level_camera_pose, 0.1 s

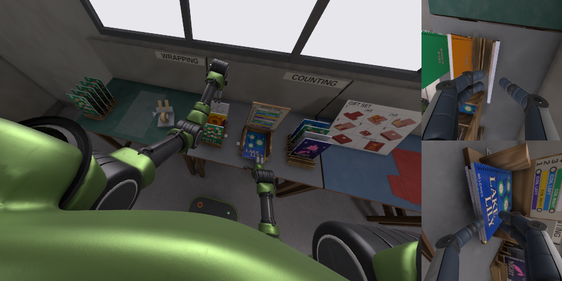R 294 842 315, 22 48 85, 13 -88 47, 24, tips 0 -21 146, 12 20 147, -12 20 147. L 47 656 645, -4 99 -12, 21 12 97, 25, tips 0 22 146, 12 -21 147, -12 -21 147. Base. Camera 1693, 0 88 47, 100 0 0
R574711329522548585513412547024t500500500i500500500m500500500 L512664411496599488521512597025t500500500i500500500m500500500 B500500500

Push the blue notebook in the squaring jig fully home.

R577704327532549582528413541024t500501500m500501500 L512664411496599488521512597026t500501500i500499500m500500499
